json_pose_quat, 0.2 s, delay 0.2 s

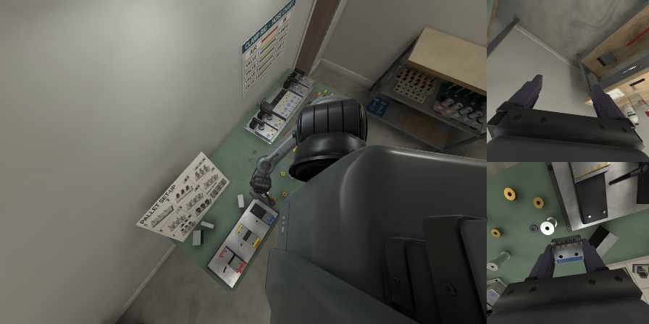R 123 -229 130, 0 -1 -100, 54 84 -1, 51. L 337 422 305, 36 22 -91, -14 97 18, 94. Base. Head -80 69. Camera 170 -55 998, 6 -36 -93, -98 -17 0
{"right": {"position": [0.123, -0.229, 0.130], "rotation": [0.000, 0.284, 0.959, -0.003], "gripper": 0.051}, "left": {"position": [0.337, 0.422, 0.305], "rotation": [0.189, -0.050, 0.975, 0.102], "gripper": 0.094}, "base": [0.000, 0.000, 0.000], "head": [-1.397, 1.200]}

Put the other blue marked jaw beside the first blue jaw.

{"right": {"position": [0.115, -0.150, 0.121], "rotation": [-0.001, 0.228, 0.974, 0.001], "gripper": 0.042}, "left": {"position": [0.337, 0.423, 0.304]}}
